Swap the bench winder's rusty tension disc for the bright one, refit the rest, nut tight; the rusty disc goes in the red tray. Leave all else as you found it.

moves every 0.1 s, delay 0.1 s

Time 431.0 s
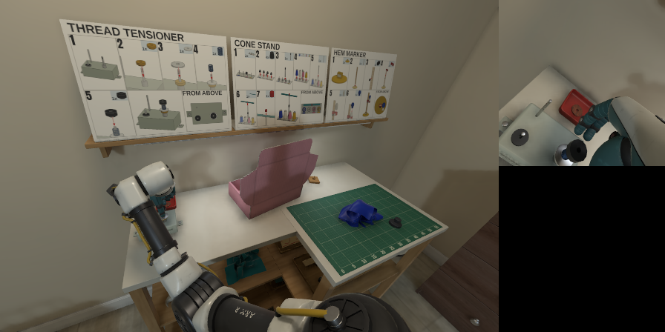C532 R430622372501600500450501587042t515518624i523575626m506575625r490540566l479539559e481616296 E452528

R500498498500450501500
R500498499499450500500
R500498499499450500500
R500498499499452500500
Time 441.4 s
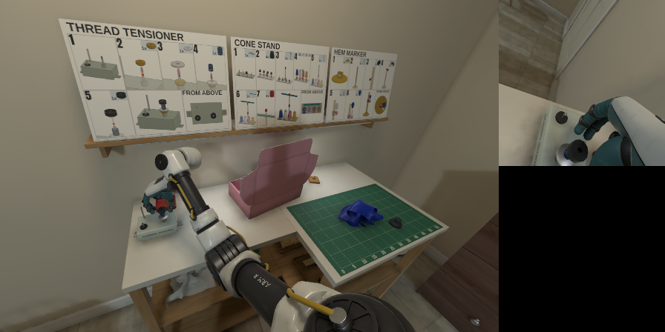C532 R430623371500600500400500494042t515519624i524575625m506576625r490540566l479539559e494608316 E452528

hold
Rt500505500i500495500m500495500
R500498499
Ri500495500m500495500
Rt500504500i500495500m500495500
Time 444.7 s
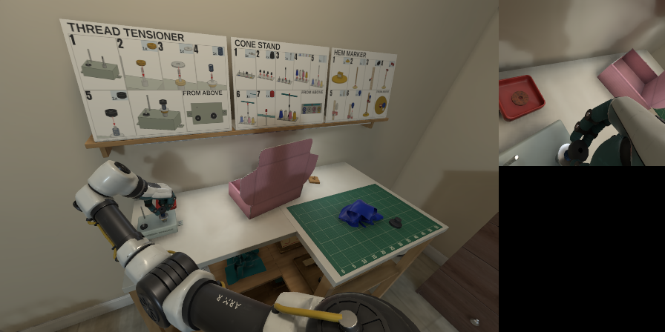C532 R429623371500600500568500573017t511530624i525561625m507564625r490543556l478541551e467600297 E452528

hold
R501497498500501500500t512529488
R501498498
hold
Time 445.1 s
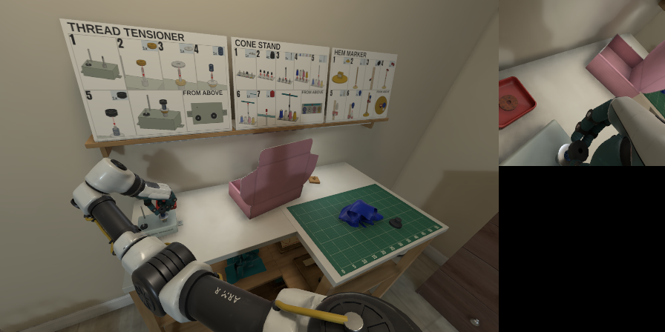C532 R430623371500600500576500565018t512530624i524562625m507564625r490543556l478541551e466595299 E452528

hold
R500498499500500500500
hold
Rt508520494i498490497m499490497
Rt502505499i500498499m500498499
Rt500498500i500502500m500501500
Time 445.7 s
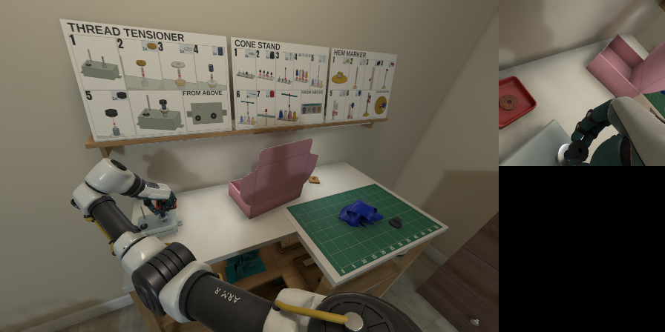C532 R429623372500600500575500566018t513530624i524562625m506564625r490543556l478541551e465595299 E452528

Rt500497500i500504500m500504500
Rt501494500i500507500m500507500r500500501l500500501
Rt503486500i500514500m500515500r500498504
Rt503488500i500511500m500510500r500499503l500498505
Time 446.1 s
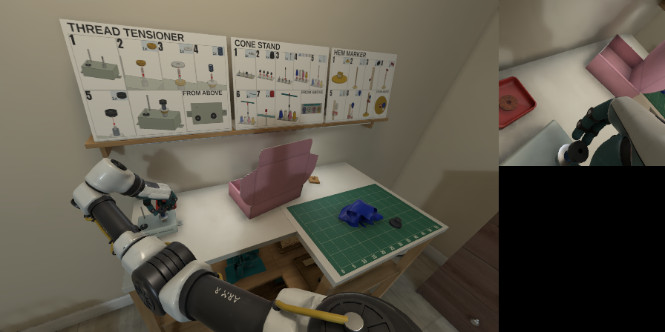C532 R429623372500600500576500565029t512525624i524568625m507570625r490543556l478541552e465595299 E452528

Rt502493500m500505500r500498506l500499503
Rt501499500r500499505
Rt500501500r500500504l501498503
R501496498r500500502l501498503
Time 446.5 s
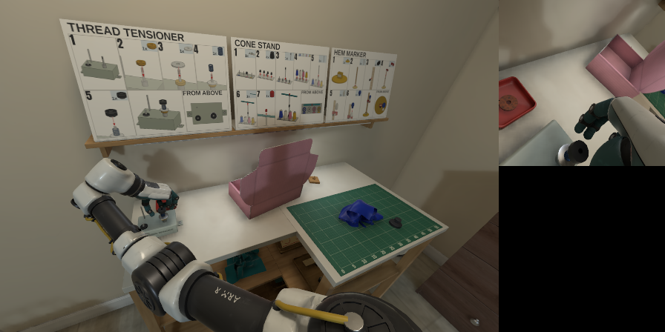C532 R429623372500600500576500565047t515515624i524577625m507577625r490540563l478540555e465595299 E452528

R501490498r500500502l501499503
R500485498
R500485496500499499500r500500502
R500490494500497497500l500501501
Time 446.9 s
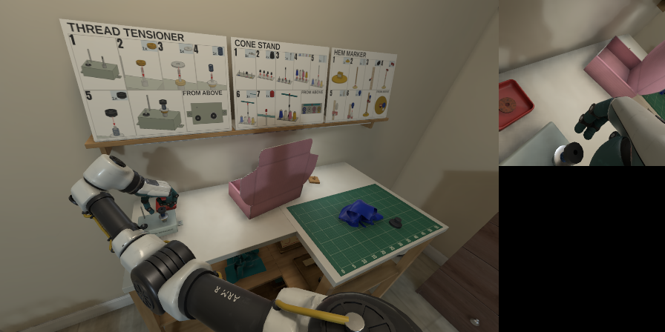C532 R430620371500600500576500566046t515516624i524577625m507577625r490541565l479539558e465594300 E452528

R499497491500495496500
R499499490500493496500
R499492492500491499500
R500482496500490501500
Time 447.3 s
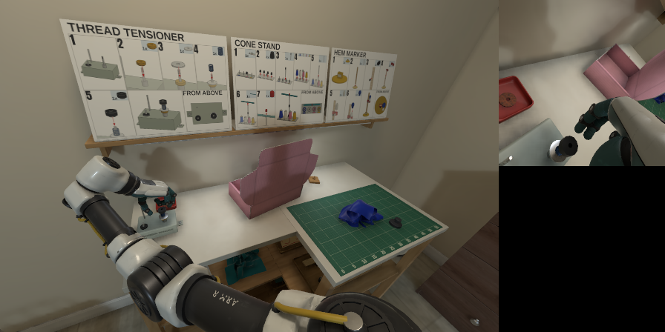C532 R429619368505600500570497571046t515516624i524577625m507577625r490541566l479539559e464595297 E452528

R502472499500487503500
R503466501500485503500
R505464502500484502500
R505467502500485501500
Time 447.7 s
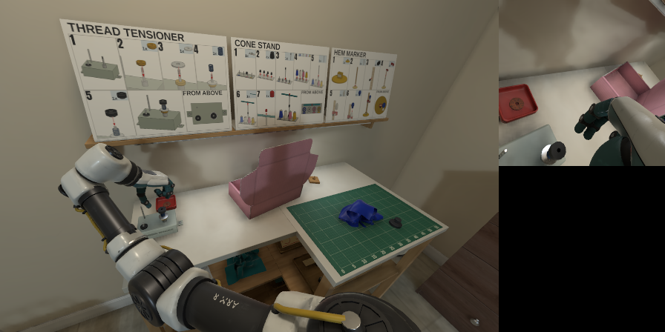C532 R430608369501600500555499583046t515516624i524577625m507577625r490541566l479539559e465597297 E452528

R504474501500488501500
R503482501500491501500
R502490500
R501495499
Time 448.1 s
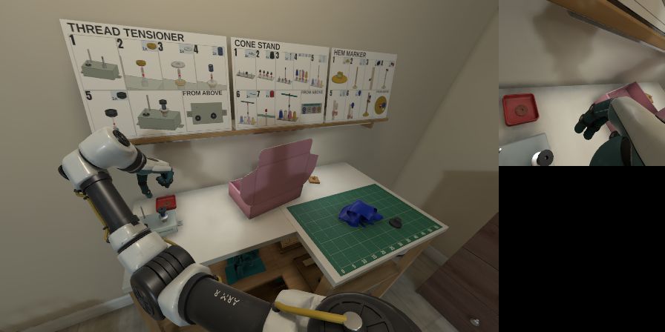C532 R431599370500600500541500591046t515516624i524577625m507577625r490541566l479539559e465596298 E452528

hold
hold
hold
hold
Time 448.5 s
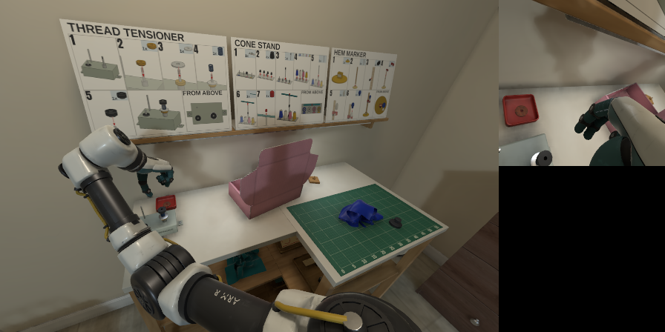C532 R431598370500600500541500591046t515516624i524577625m507577625r490541566l479539559e465596298 E452528

hold
hold
hold
hold
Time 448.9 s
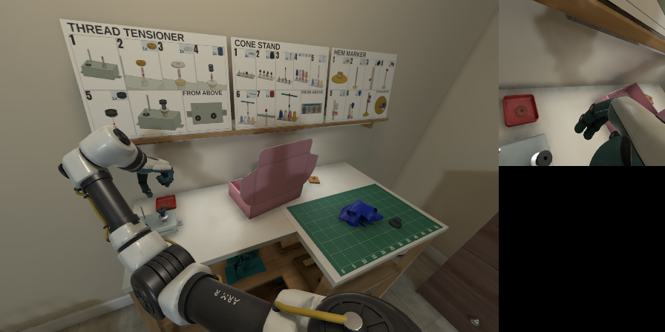C532 R431598370500600500541500591046t515516624i524577625m507577625r490541566l479539559e465596298 E452528

done
